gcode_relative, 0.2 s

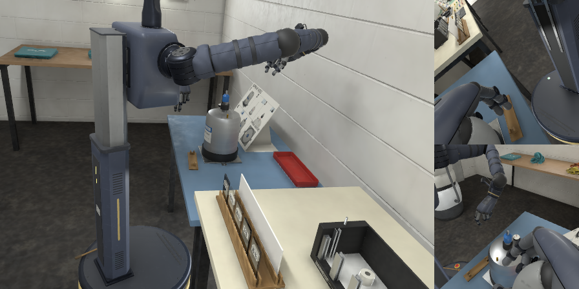R 506 -179 1202, -58 2 -82, 4 100 0, 16, tips 15 25 124, 16 68 126, 6 44 74, -10 40 66, -21 39 60. L 286 197 947, -4 2 -100, 42 91 0, 63, tips 15 -8 125, 24 -85 125, 6 -85 125, -10 -40 66, -22 -39 59. Base. Camera -510 -1206 1502, 55 72 -42, 82 -56 10

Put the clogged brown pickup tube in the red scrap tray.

T1 G91 G1 X0.0 Y0.0 Z0.0 A0.0 B0.0 C0.0 S15.3
T2 G91 G1 X-26.6 Y13.9 Z-37.1 A0.4 B0.9 C4.1 S63.0
